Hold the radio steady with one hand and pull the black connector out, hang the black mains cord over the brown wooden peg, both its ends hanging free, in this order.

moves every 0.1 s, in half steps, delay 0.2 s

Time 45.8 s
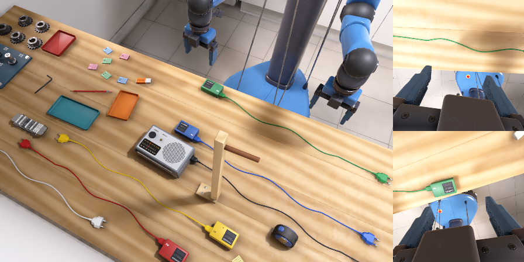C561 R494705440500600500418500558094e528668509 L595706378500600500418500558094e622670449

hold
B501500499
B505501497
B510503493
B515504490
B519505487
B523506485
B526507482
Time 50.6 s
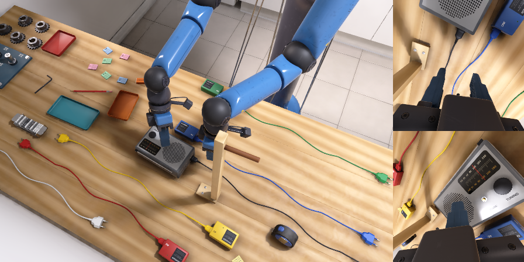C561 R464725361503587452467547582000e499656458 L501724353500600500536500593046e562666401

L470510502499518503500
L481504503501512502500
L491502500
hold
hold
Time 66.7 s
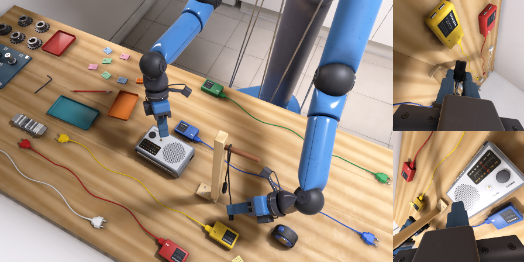C561 R465711362506587451469548582000e500658461 L515724306422562506439425476019e582658374

hold
hold
hold
hold
hold
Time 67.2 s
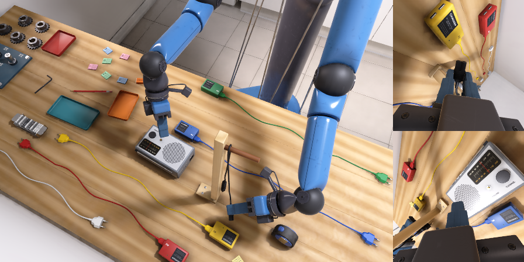C561 R465711362506587451469548582000e500658461 L515724306422562506439425476019e582658374

hold
hold
hold
hold
L500500500500500500540
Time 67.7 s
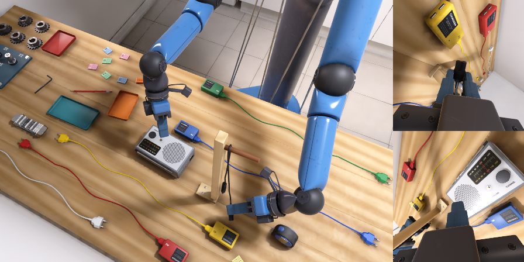C561 R465711362506587451469548582000e500658461 L515724306422562506439425476019e582658374

L500500500500500500540
L500500500500500500540
L500498500500500500540
L500498500500500500529
hold
hold
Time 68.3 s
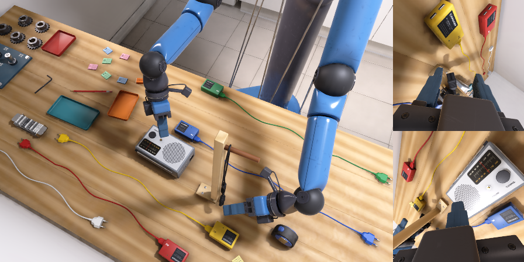C561 R464711362506587451469548582000e500658461 L515724306422562506439425476060e582658374

hold
hold
hold
hold
L503498501
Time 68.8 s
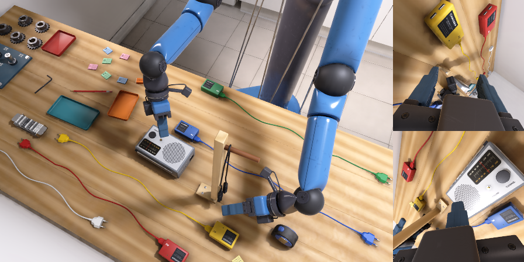C561 R464711362506587451469548582000e500658461 L515724306422562506439425476070e582658374

L505496497
L513490491
L524480486
L536470478
L545464473
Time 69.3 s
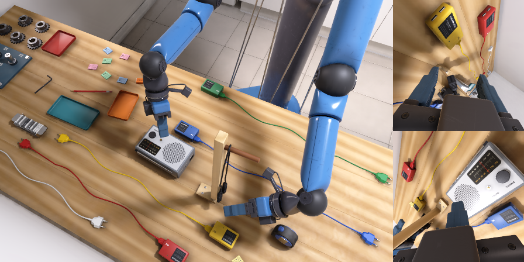C561 R464711362506587451469548582000e500658461 L518722304422562506439425476070e583658374

L552458469
L550460470
L543464474
L534472478
L522480487
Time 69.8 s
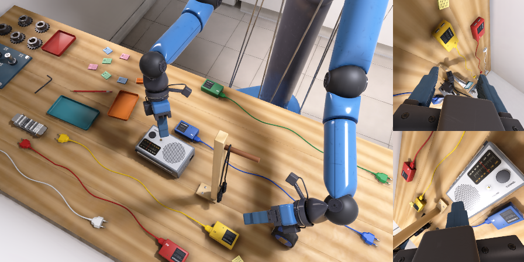C561 R465711362506587451469548582000e500658461 L531712296422562506439425476070e588656370

L514490493
L505496497
hold
hold
R501500502500500500540
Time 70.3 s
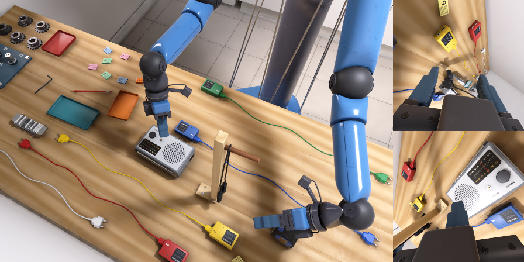C561 R465711362506587451469548582000e500658461 L535709294422562506439425476070e590654368

R501500502500500500540
R500498500500500500540
R500498500500500500540
R500500500500500500540
R500500500500500500540
R500498500500500500540
R501498502500500500529
